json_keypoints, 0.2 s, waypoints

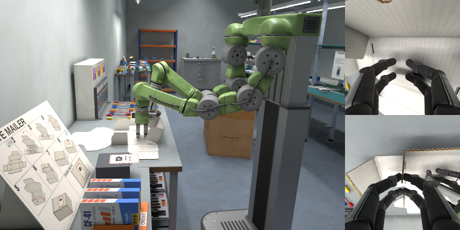R 536 -198 84, 27 -1 -96, 4 100 0, 0, tips 19 -7 146, 18 7 146, -18 6 145, -18 -6 145. L 570 -94 19, -1 -38 -92, 5 92 -38, 20, tips 18 14 143, 18 -22 147, -18 -22 147, -18 15 144. Base. Camera 639 1260 478, -16 -95 -26, -99 16 3
{"right": {"points": [503.0, -196.5, 199.4, 535.4, -208.1, 84.0, 536.3, -188.1, 84.0], "thumb": [18.9, -6.7, 146.1], "index": [18.4, 7.2, 146.0], "middle": [-18.4, 5.8, 145.5], "ring": [-18.4, -5.5, 145.5]}, "left": {"points": [571.3, -47.9, 129.7, 571.4, -75.2, 11.2, 569.4, -112.0, 26.4], "thumb": [18.2, 14.1, 142.6], "index": [18.4, -21.7, 146.7], "middle": [-18.4, -21.9, 146.8], "ring": [-18.4, 14.7, 144.0]}, "base": [0.0, 0.0, 0.000]}

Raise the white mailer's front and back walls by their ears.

{"right": {"points": [528.2, -198.0, 190.4, 553.1, -209.5, 73.1, 554.0, -189.5, 73.1], "thumb": [18.5, 2.2, 142.1], "index": [18.4, -5.5, 140.1], "middle": [-18.4, -5.4, 140.1], "ring": [-18.4, 5.1, 140.1]}, "left": {"points": [568.8, -48.3, 118.5, 567.7, -72.0, -1.5, 565.7, -116.0, 16.6], "thumb": [18.3, 22.0, 146.2], "index": [18.4, -21.4, 146.2], "middle": [-18.4, -21.8, 146.8], "ring": [-18.4, 21.7, 146.6]}}
